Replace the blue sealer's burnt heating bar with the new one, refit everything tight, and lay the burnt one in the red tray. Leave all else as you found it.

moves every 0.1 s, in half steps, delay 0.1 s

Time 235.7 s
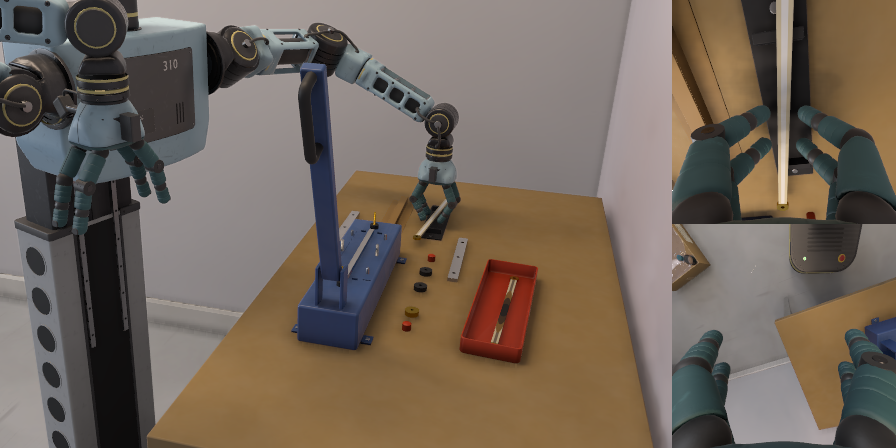C523 R432584463500600500557500582112t519434631i519566631m481566631r481434631e356526452 L560654639500600500592500461025t519521631i519479631m481479631r481521631e493565655

hold
hold
L499498502t500494500i500505500m500505500r500495500
L498500503
L499500502t500494500i500505500r500495500
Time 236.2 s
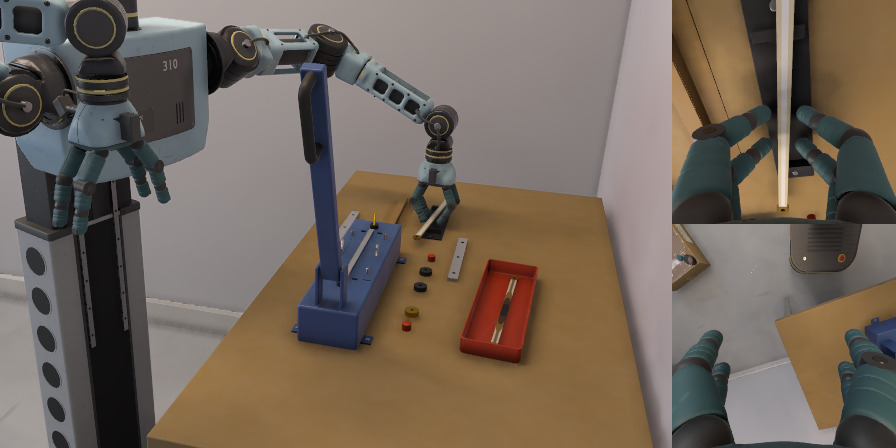C523 R432584463500600500557500582112t519434631i519566631m481566631r481434631e356526452 L560655639500600500592500461020t519518631i519481631m481481631r481519631e493565654

Lt500494500i500505500m500505500r500495500
Lt500495500i500505500r500495500
Li500505500m500505500r500495500
L497498500t500498499i500502499m500501499r500499499
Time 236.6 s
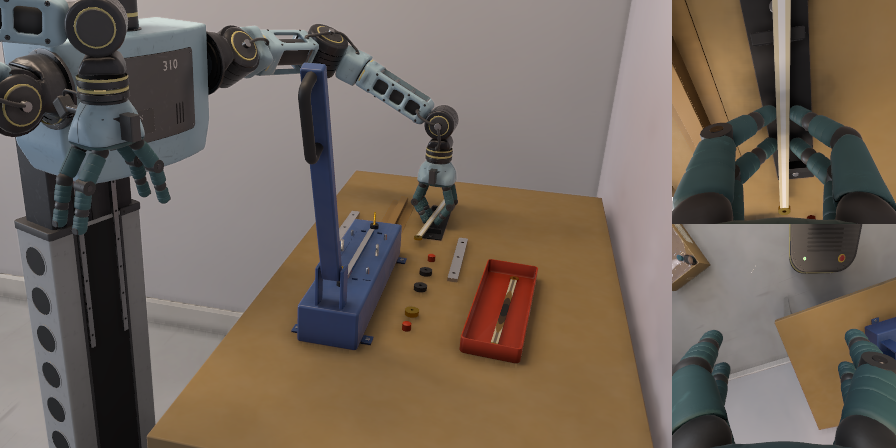C523 R432584463500600500557500582112t519434631i519566631m481566631r481434631e356526452 L560655639500600500592500462009t519512632i519486632m481486631r481513631e493566654

Lt500494497i500508496m500506497r500494497
Lt500490496i500513494m500512495r500488495
Lt500489495i500517492m500515493r500485493
Lm500514494
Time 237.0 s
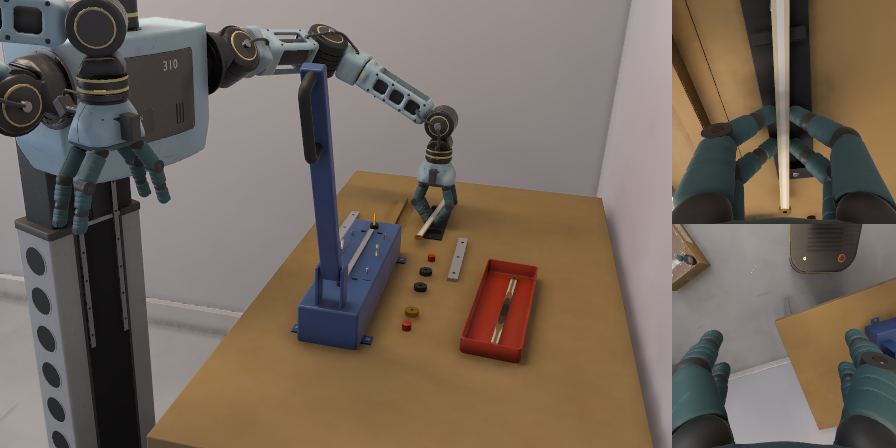C523 R432584463500600500557500582112t519434631i519566631m481566631r481434631e356526452 L560655640500600500592500461007t519510631i519487631m481488630r481511630e493566654

Lr500486494
hold
L498496499
L497488500
L497474500
